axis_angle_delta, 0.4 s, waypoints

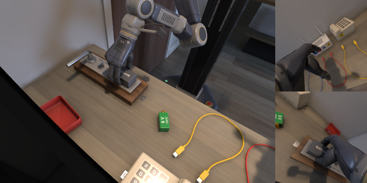R 496 -146 822, -1 0 -100, 100 0 -1, 43, tips 15 18 124, 24 76 125, 5 76 125, -10 40 58, -21 40 53. L 506 353 985, 0 0 -100, -100 0 0, 96, tips 15 12 123, 21 -106 124, 4 -106 125, -13 -107 122, -28 -104 102. Base. Camera 825 138 1288, -51 -33 -79, -59 81 4

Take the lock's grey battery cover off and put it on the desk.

right position: 0.7 0.0 4.0; rotation: -0.12 -0.86 -0.49 0.4; gripper: 2.8; thumb: 0.7 5.5 -2.8; index: -0.3 -3.2 -1.1; middle: 0.0 -3.1 -1.3; ring: -0.1 0.2 -0.2; little: 0.0 0.1 -0.3
left position: -0.1 0.0 0.1; rotation: -0.02 -1.00 -0.01 0.2
base: 0.0 0.0 0.0
